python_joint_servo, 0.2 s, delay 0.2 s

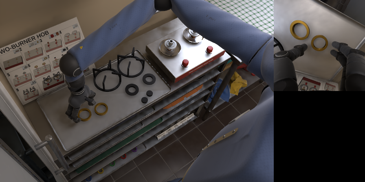R joints 91 3 -110 88 -70 1 76, 720 164 60, 0 0 -100, -15 99 0, 77, tips 0 -51 177, 15 49 178, -15 49 178. Torso joints 834. Base. Camera 143 457 1229, 34 -40 -85, -71 -70 4
arm.servo_j([1.590, 0.052, -1.926, 1.533, -1.216, 0.025, 1.334])
arm.gripper.move(0.077)
arm.move_thumb(0.000, -0.051, 0.177)
arm.move_index(0.015, 0.049, 0.178)
arm.move_middle(-0.015, 0.049, 0.178)
torso.move(0.834)
base.move(0.000, 0.000, 0.000)

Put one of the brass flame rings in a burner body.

arm.servo_j([1.576, 0.050, -1.933, 1.523, -1.208, 0.014, 1.327])
arm.gripper.move(0.078)
arm.move_index(0.015, 0.050, 0.178)
